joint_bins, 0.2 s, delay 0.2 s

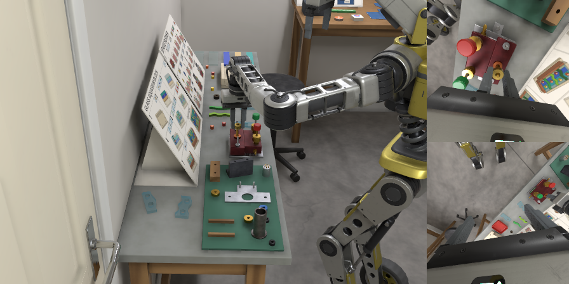R joints 132 7 -91 84 -49 97 -101, 339 36 363, 0 0 -100, 0 100 0, 110. L joints 75 62 -75 100 83 -93 -7, 444 320 89, 0 0 -100, 70 72 0, 22. Torso joints 417. Camera -366 1484 889, 53 -67 -52, -78 -62 1

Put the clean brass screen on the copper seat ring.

128 128 128 128 128 128 128 255 128 127 124 126 127 132 128 86 128
